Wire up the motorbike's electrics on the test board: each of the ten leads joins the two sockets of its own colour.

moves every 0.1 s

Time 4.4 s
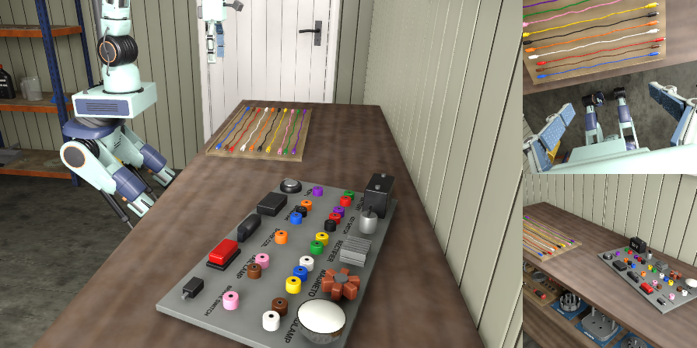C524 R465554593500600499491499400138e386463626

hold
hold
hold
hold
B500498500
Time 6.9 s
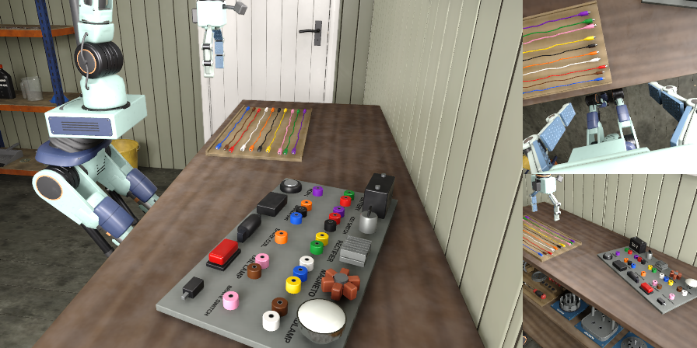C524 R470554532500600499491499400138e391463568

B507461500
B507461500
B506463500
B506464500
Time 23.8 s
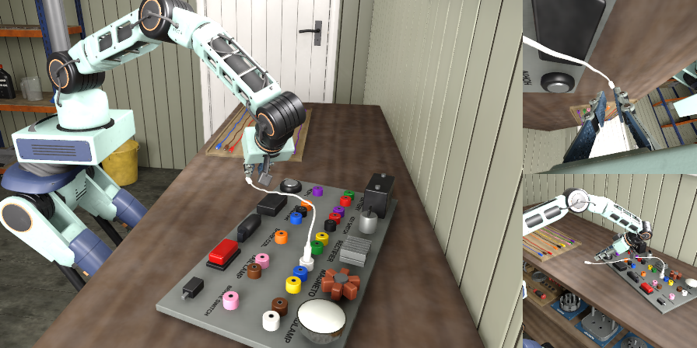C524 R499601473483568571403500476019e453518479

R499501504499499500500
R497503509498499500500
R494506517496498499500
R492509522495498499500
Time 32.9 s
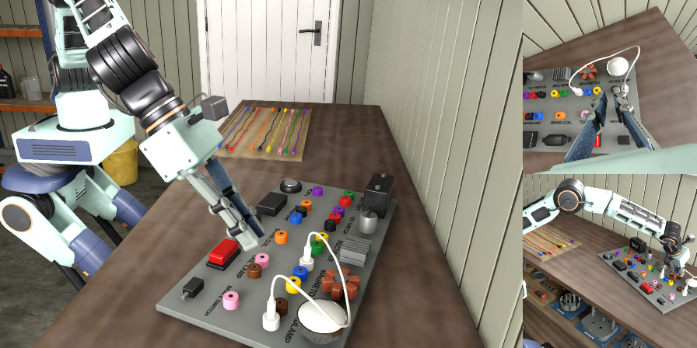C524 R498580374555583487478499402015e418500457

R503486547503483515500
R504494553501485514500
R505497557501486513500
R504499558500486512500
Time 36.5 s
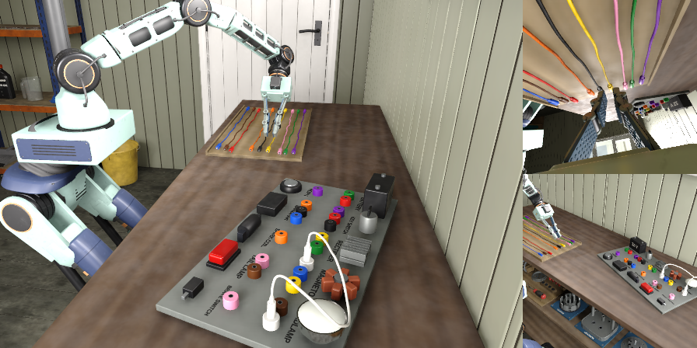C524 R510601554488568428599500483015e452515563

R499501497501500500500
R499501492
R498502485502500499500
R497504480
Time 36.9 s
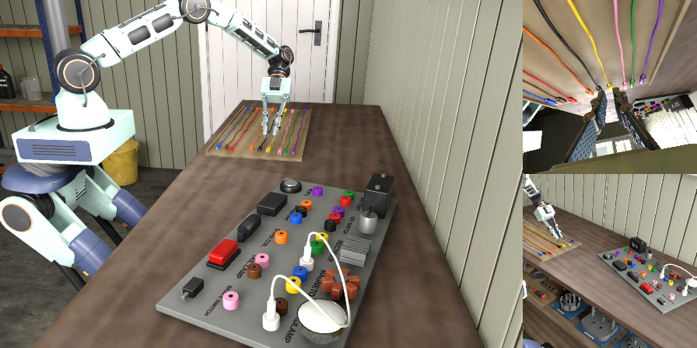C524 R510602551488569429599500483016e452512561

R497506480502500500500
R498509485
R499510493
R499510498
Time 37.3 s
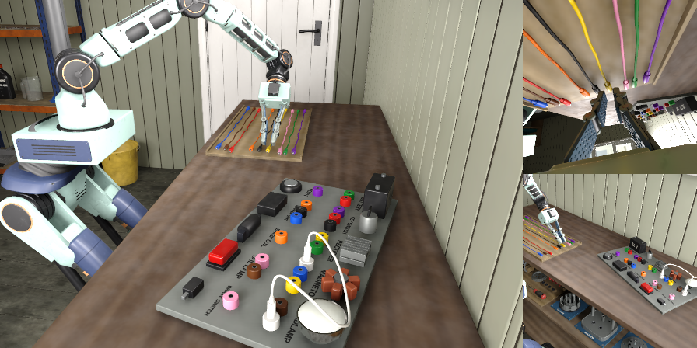C524 R509606544488570430599500483015e452510558

R500509500
R500507500
hold
hold
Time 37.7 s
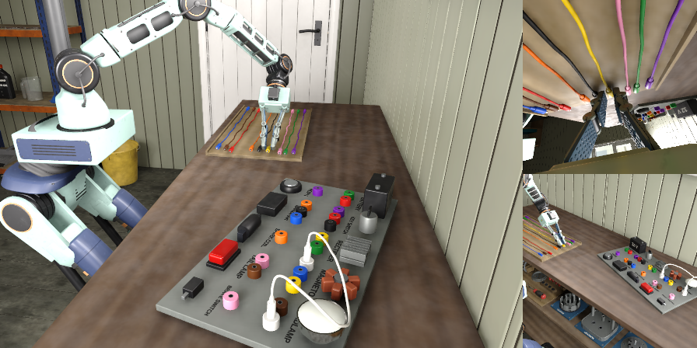C524 R509609544488570430599500483015e453511558

hold
R500500500500500500485
hold
hold
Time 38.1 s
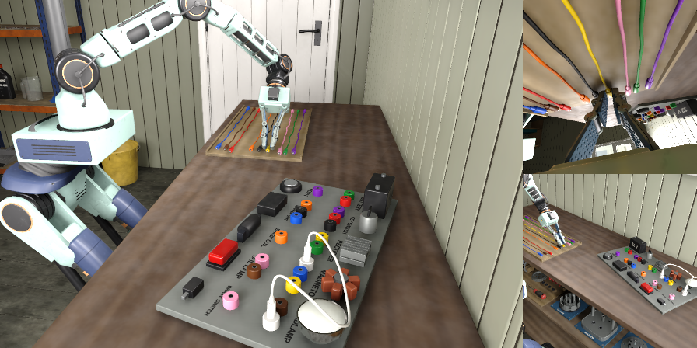C524 R509609544488570430599500483011e453511558

hold
hold
hold
R500497500
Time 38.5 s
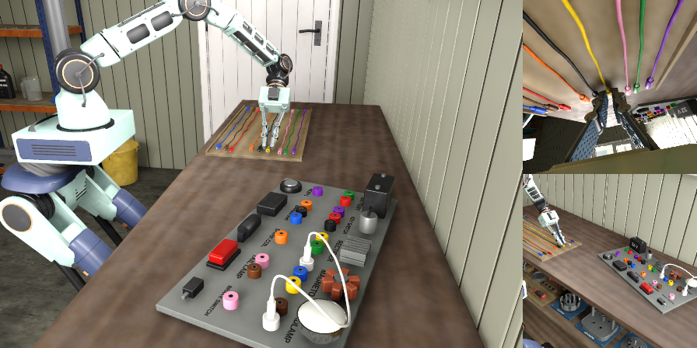C524 R509608544488570430599500483010e453511558

R500492499502500499500
R499484496504500499500
R498474492505501499500
R496465486508503499500
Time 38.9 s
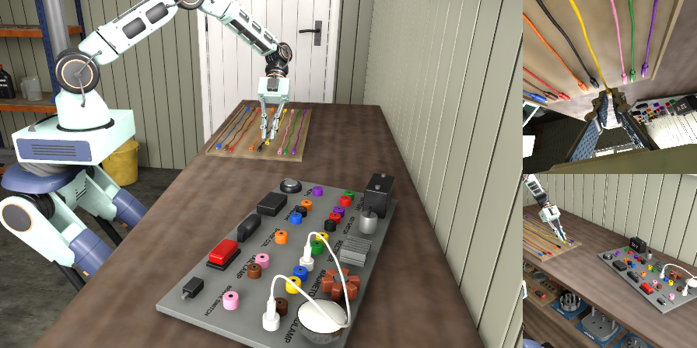C524 R508600542489575434598499482010e450504554

R493459479510507498500
R489455470511510498500
R487456464512512497500
R486458460513514496500
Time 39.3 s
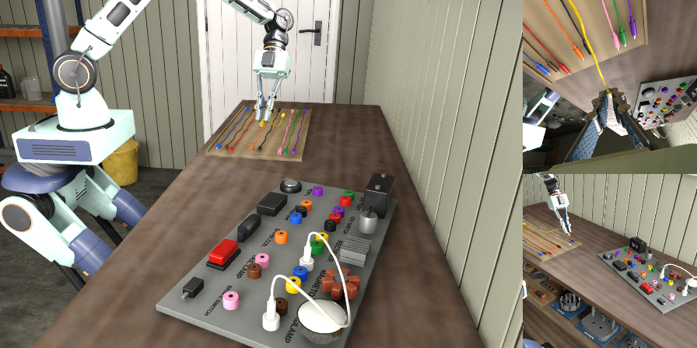C524 R503581528484586451595499468010e440486539

R485461458512515496500
R485463455512514496500
R486466453512514495500
R486468451511514494500
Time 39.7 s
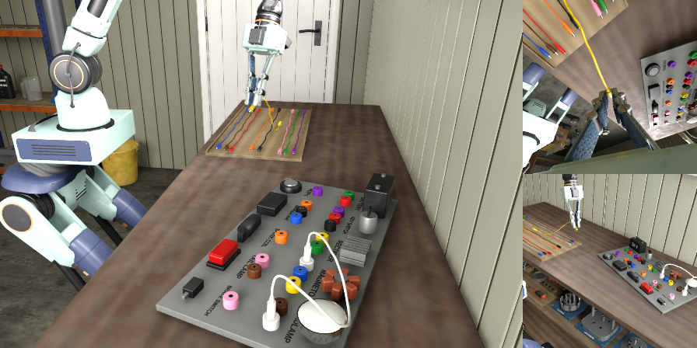C524 R497565508483594472585500448010e427474524

R485468450510514493500
R486468450510514492500
R487469449510514492500
R488471448510514492500
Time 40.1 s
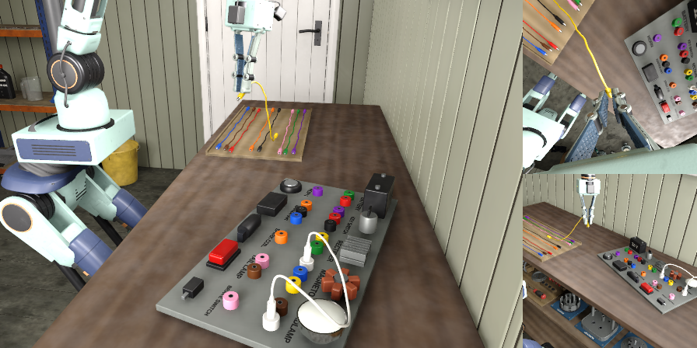C524 R491553488489599488574500433010e414468515

R489472448509514491500
R495478448509515489500
R504488448509515488500
R514501450508514489500
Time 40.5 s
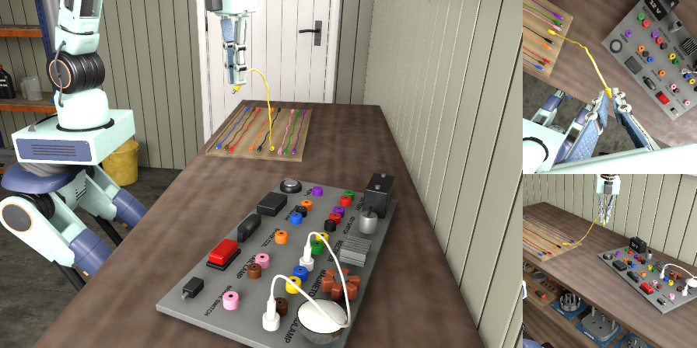C524 R489544465505600504558500418010e411468507

R523512454506514489500
R529520458505514488500
R531524459505514488500
R532526460504513488500
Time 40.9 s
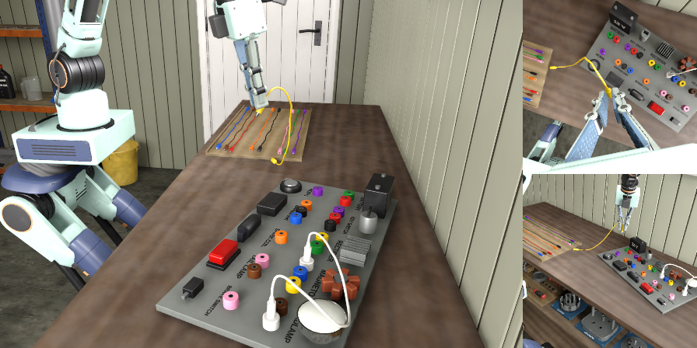C524 R502552444524596511538501407010e419474496

R533527462504513487500
R532527464503513487500
R532527463502513488500e514519480
R532528464502514487500e513519481
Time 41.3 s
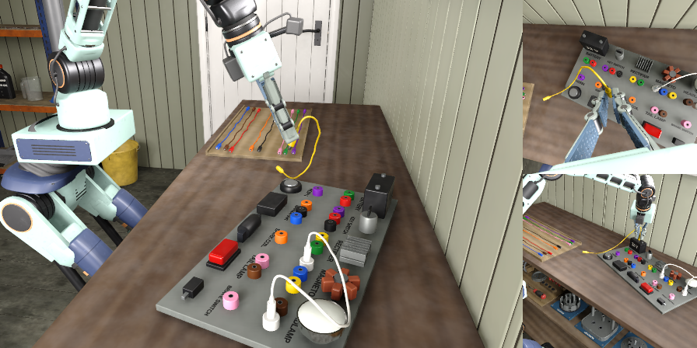C524 R514562429541591510522501402010e426483485

R531529465501514487500
R526533470500514487500
R520541479500513487500
R512545488500513487500
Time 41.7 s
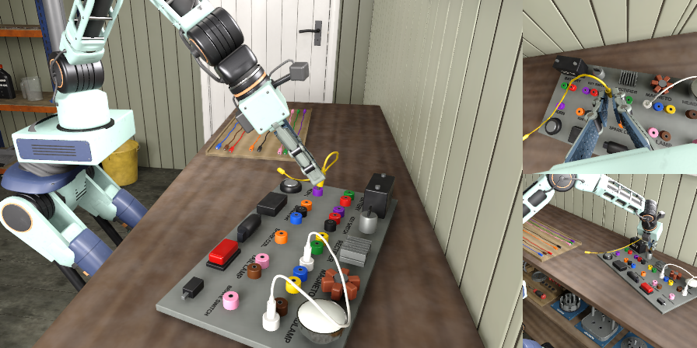C524 R526580415560580501500501400010e429491476

R505541494499511489500
R501535499499508493500
R500526502500504497500
R500518502500501499500
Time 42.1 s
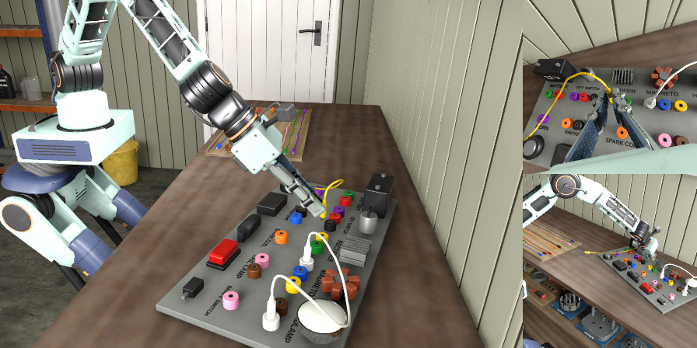C524 R527593414568574494490501400010e426493470

R500512502
R500507501
R500503501
hold
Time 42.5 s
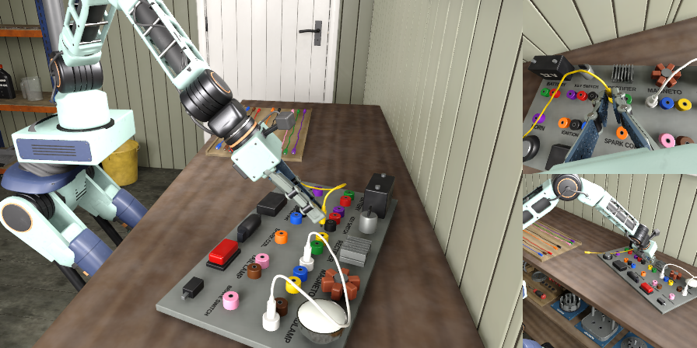C524 R526596414568573494490501400010e426495469

R500500501
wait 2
R501503499500500499500
R501506498501500498500
R501510498
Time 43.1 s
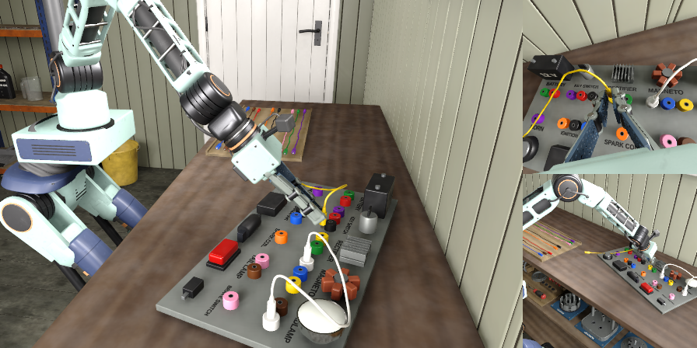C524 R527597414568573494490501400010e426496467

R500511499501500499500
R500511501
R499512501500500501500
R499513501501500502500
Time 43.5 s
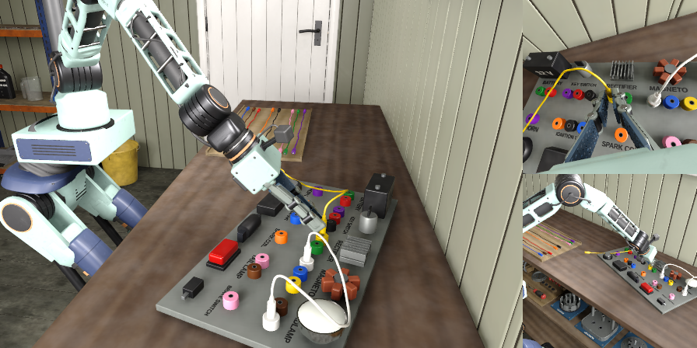C524 R527601414569572494490502400010e426498465

R498517502502500503500
R498518503
R498517503501500503500
R498517503
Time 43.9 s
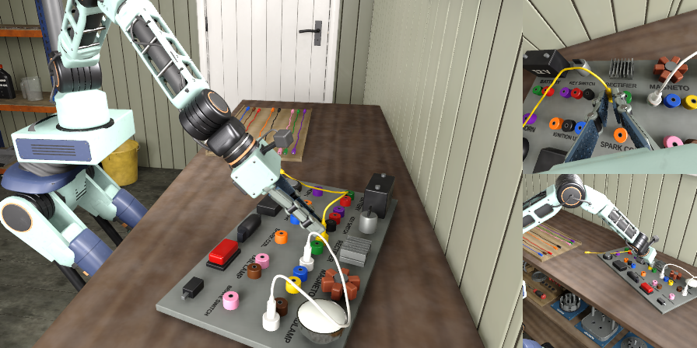C524 R527603414569572494490502401010e426500464

R498516503
R498512503
R499507502501500502500
R500502501501500501500
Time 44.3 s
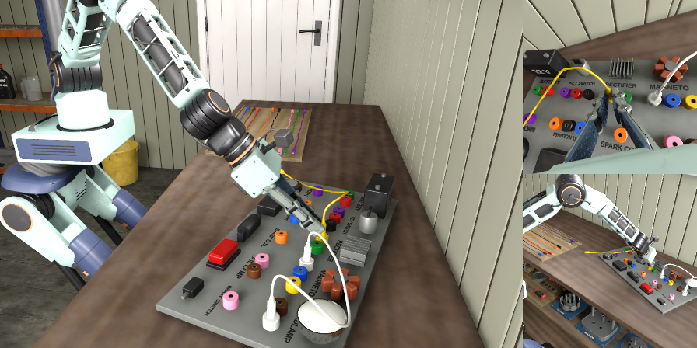C524 R527603414569572494490502401010e426499464

R501497500501500500500
hold
hold
R501496500499500499510
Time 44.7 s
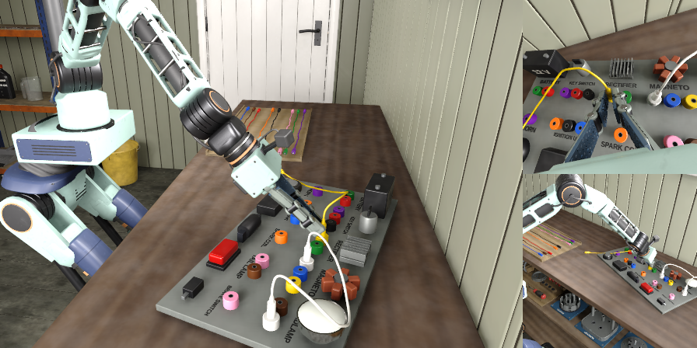C524 R527603414569573495490502401010e426499464

R500497500499499499508
R499499500
hold
R500500500
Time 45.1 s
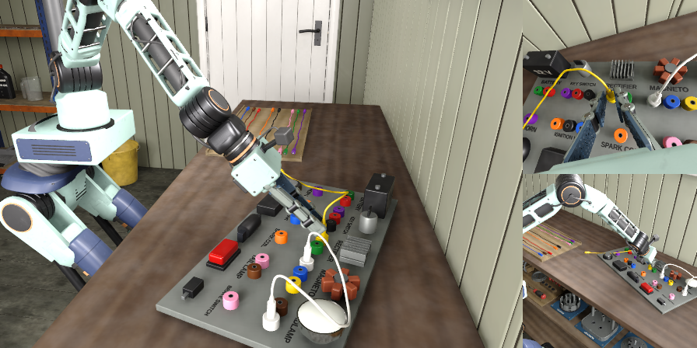C524 R527602414569572494490502400019e426499464

R498496501500501500500
R495491501
R491481503499502501500
R488473506499503502500
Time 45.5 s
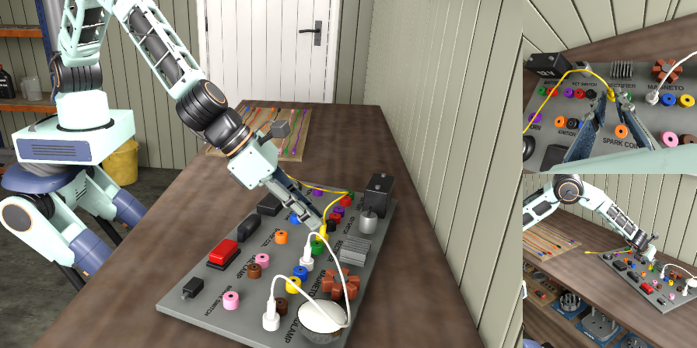C524 R525597414569572493488501401019e424495467

R489465516500505506500
R492463524501508511500
R497465532503512514500
R499470535504514517500
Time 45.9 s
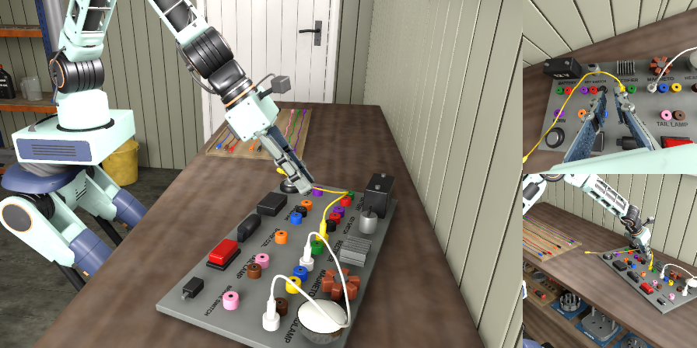C524 R521582424558581487477501403019e426482487

R500480536506515518500
R501489536507516518500
R501496535507516518500
R501499535508515518500
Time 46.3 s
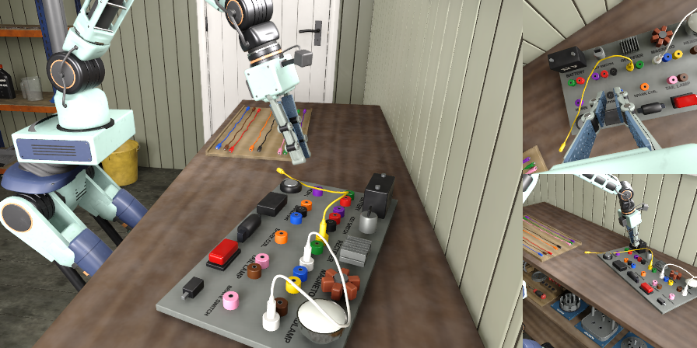C524 R521576440532594485455501411019e436483505

R501500535509515517500e528521516
R501501535510516517500
R502501535512516516500
R501501534513515515500
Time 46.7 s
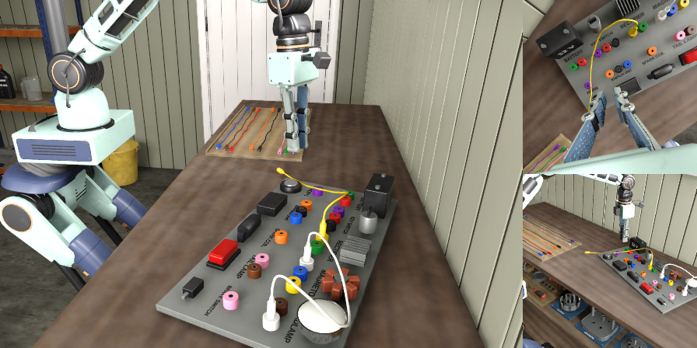C524 R522575455505600495435500424019e447492509

R501502533514515513500
R501503533514515512500
R500507532515515512500
R500512532516515511500
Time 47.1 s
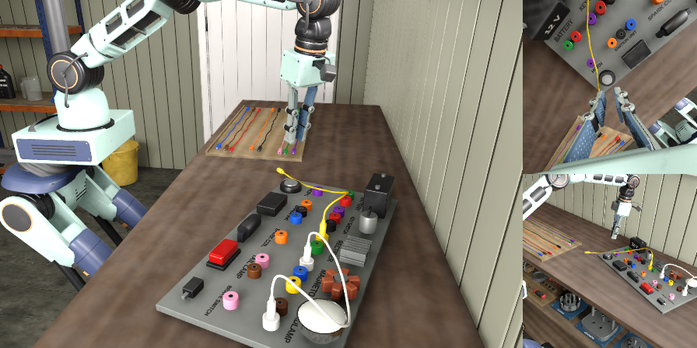C524 R522577469488598516420500441019e455504504

R500519530516515510500
R500524530516515509500
R500531528515513507500
R499536525514512505500
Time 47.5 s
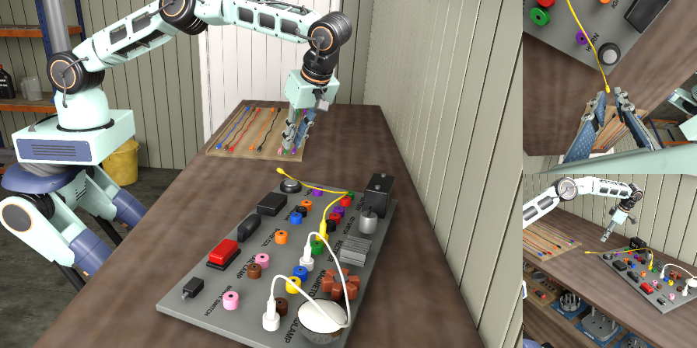C524 R522587482481589541409499459019e459515498

R499535520511510504500
R499529515508507502500
R499521510505504501500
R499512505503502501500
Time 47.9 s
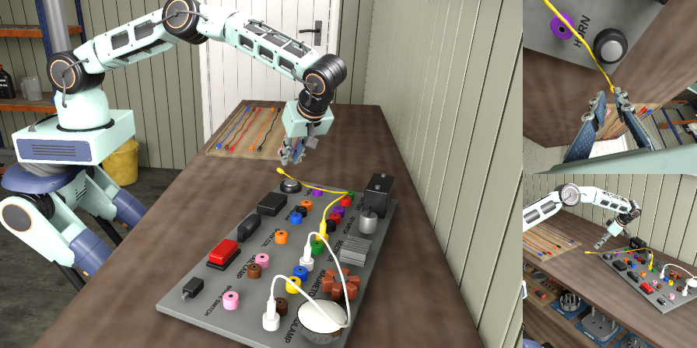C524 R521599489483582554405500469019e461519496

R500506502501501500500
hold
hold
hold
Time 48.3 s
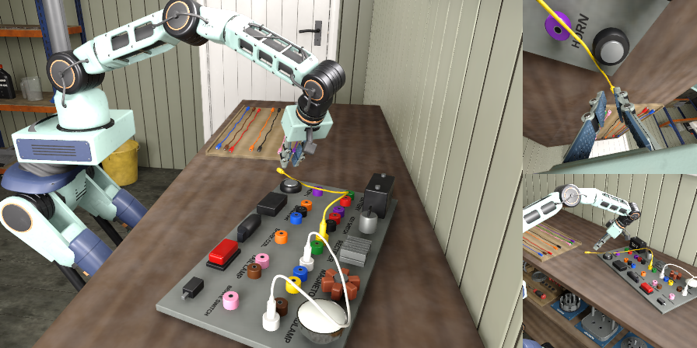C524 R521601490483582555404500471019e461520496

R499501503
R497503507501499501500
R494505514502497501500
R492508519502496501500
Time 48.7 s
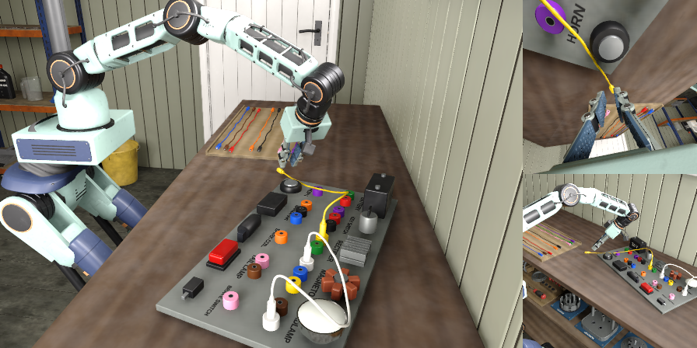C524 R520603493481581556405500469019e461519497

R492509520502497501500e502496514
R493510517502497501500
R495511510
R498511504
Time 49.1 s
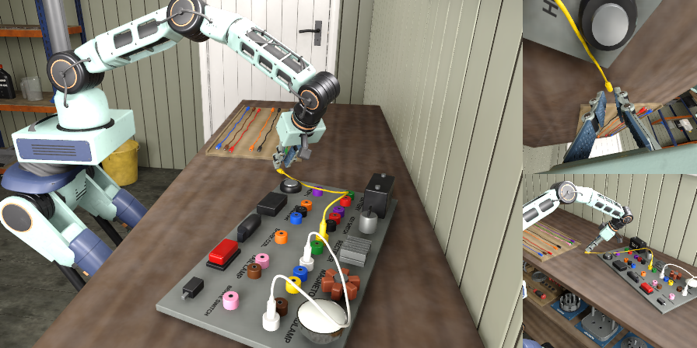C524 R517607500478579557406500465019e462519502

R500509500
R501507499
R500504499
hold
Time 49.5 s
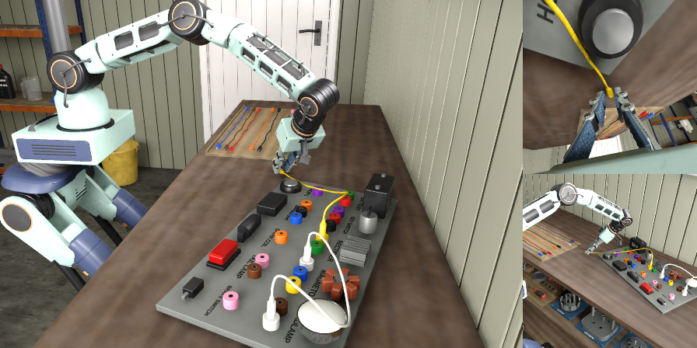C524 R517610500478579557406500465019e463520501

hold
hold
R500500500500500500481
hold
hold
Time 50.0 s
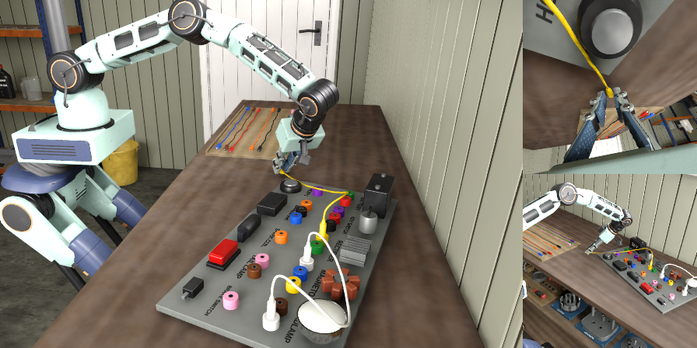C524 R517610500478579557406500465017e463520501

hold
hold
hold
R500499499
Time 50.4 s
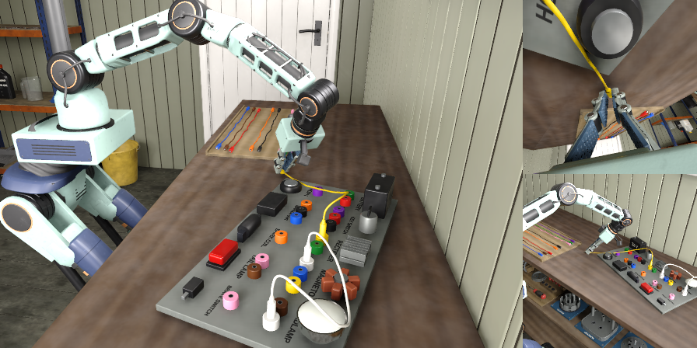C524 R517610500478579557406500465010e463520501

R500495499499500499500
R501488498498500499500
R501477496495499498500
R502468493493498498500
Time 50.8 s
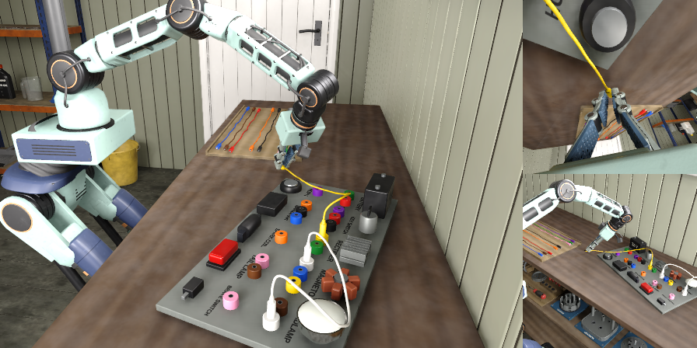C524 R517605499479581554407500464010e461515503

R501460487491496497500
R502456479489494495500
R501454471487492494500
R501456466486491494500
